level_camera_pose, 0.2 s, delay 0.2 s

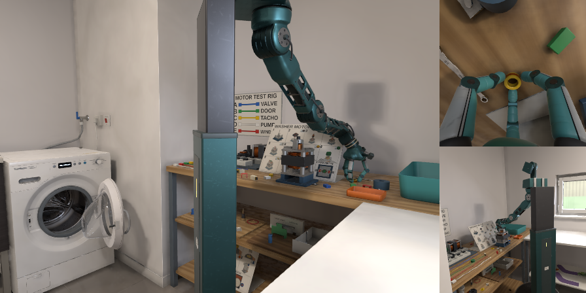R 628 280 1266, 0 100 0, -98 0 20, 33, tips 0 -25 152, 23 13 152, -21 12 153. Base. Camera 296, 0 10 99, 100 0 0
R657570567500600500402500520033t500500500i500500500m500500500 B500500500

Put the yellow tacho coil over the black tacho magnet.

R657570566500600500402500520013t500506498i493496498m507496497
